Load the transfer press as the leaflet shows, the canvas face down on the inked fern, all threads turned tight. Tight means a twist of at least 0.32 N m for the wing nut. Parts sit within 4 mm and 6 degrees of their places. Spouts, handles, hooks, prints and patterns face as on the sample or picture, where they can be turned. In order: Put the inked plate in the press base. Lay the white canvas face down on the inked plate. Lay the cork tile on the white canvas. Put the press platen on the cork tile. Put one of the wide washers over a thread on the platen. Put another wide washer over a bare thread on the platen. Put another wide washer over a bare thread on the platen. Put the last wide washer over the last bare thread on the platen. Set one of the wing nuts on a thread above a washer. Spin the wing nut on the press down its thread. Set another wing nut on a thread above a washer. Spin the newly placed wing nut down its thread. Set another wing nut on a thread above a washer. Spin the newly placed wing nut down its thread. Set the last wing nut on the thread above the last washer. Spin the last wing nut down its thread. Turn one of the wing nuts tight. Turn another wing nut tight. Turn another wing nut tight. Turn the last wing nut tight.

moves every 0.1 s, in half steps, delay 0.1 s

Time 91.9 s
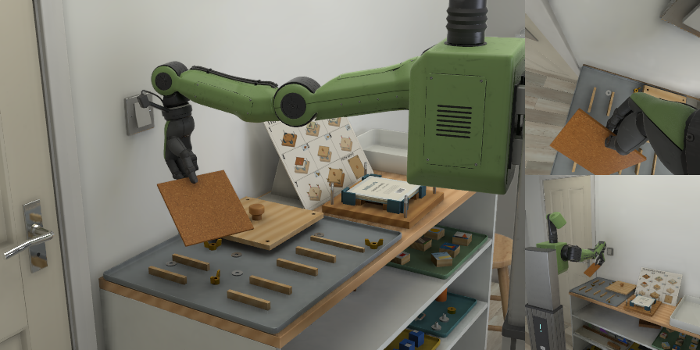C518 R455631657542570442468571562000t514536624i524552624m505552624r490543556e513587647

B500500460
R502502499 B500500455
B500500450
R503500501 B500500445
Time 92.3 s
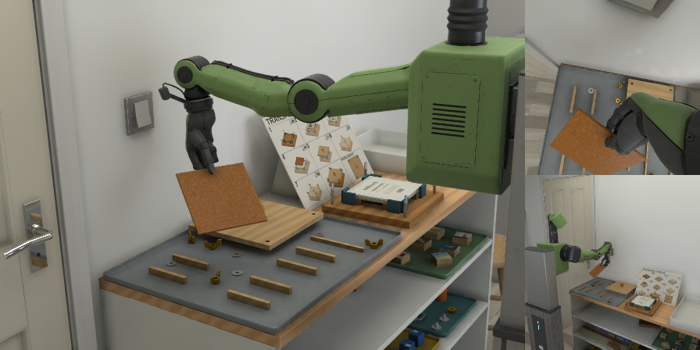C518 R465631671535570438475571566000t514536624i524552624m505552624r490543556e523588656

B500500440
B500500435
B500500431
B500500428
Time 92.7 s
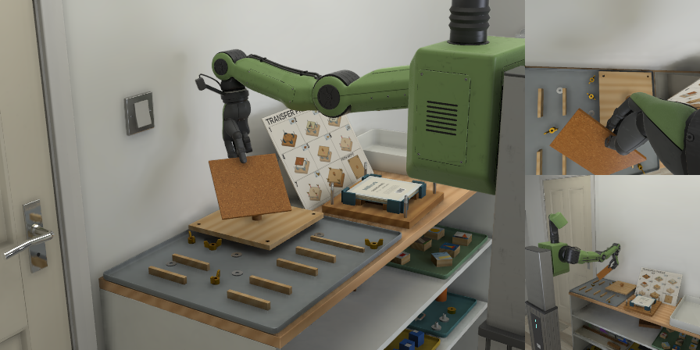C518 R485631692523570432487571569000t514536624i524552624m505552624r490543556e540588667

B500500424
B500500421
B500500419
R502498499t500523490i498494498 B500500417
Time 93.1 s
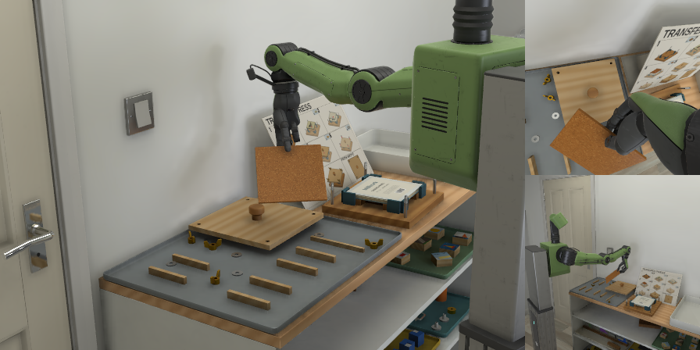C518 R514631712507570429503571570000t514536624i524552624m505552624r490543556e562588675

B500500415
B500500413
B500500412
B500500411
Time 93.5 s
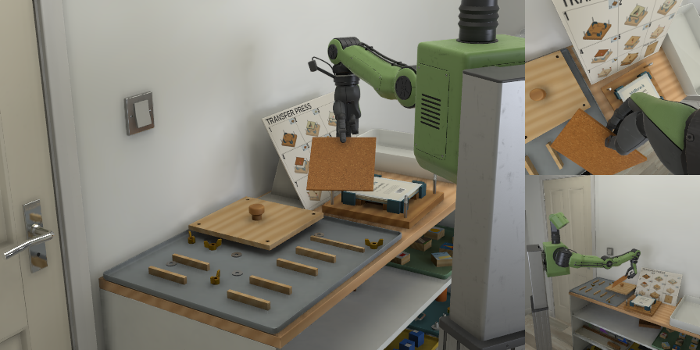C518 R551631726489570429520571567000t514537624i523552624m505552624r490543556e589588679

B500500412
B500500413
B500500414
R500500500 B500500415
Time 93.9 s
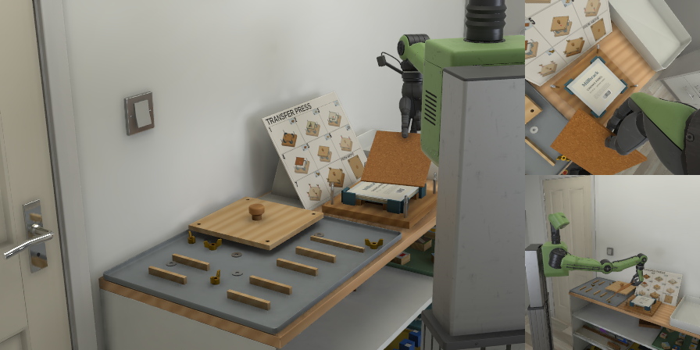C518 R596631730469570435539571558000t514537624i523552624m505552625r490543556e616588675

B500500417
B500500420
B500500423
B500500426
